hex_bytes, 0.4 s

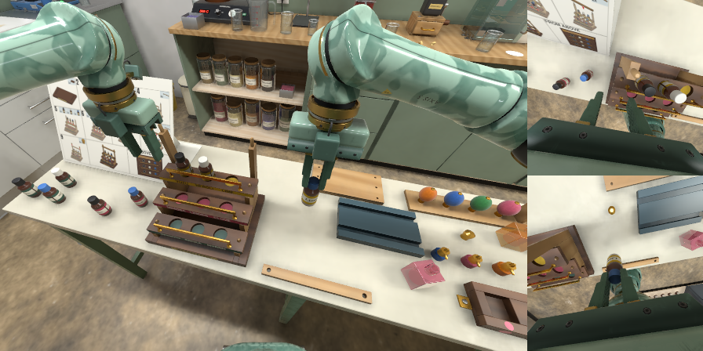R 94 304 243, -3 99 -17, 98 -1 -22, 19. L -252 312 328, -1 100 0, 97 1 -23, 42. Base. Head 0 50. Camera 519, 0 77 64, 100 0 0

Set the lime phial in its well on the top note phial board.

821337718800800800FFF6B0442A387E080B7FF9DA800800800800800
